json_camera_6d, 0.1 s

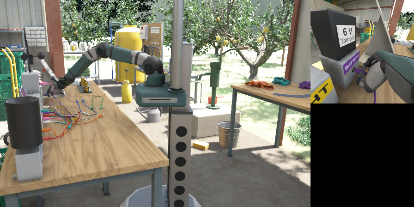R -765 -51 1941, -62 79 -1, -43 -32 85, 0, tips 18 37 107, 18 58 110, 6 45 63. Base. Camera 482, 1 -97 -25
{"arm": {"position": [-0.765, -0.051, 1.941], "rotation": [-0.660, -0.528, -0.534, -0.428, -0.321, 0.845], "gripper": 0.000, "thumb": [0.018, 0.037, 0.107], "index": [0.018, 0.058, 0.110], "middle": [0.006, 0.045, 0.063]}, "base": [0.000, 0.000, 0.000]}

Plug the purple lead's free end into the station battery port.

{"arm": {"position": [-0.768, -0.052, 1.937], "rotation": [-0.656, -0.528, -0.539, -0.435, -0.319, 0.842], "gripper": 0.000, "thumb": [0.023, 0.066, 0.083], "index": [0.026, 0.028, 0.083], "middle": [0.006, 0.045, 0.063]}, "base": [0.000, 0.000, 0.000]}
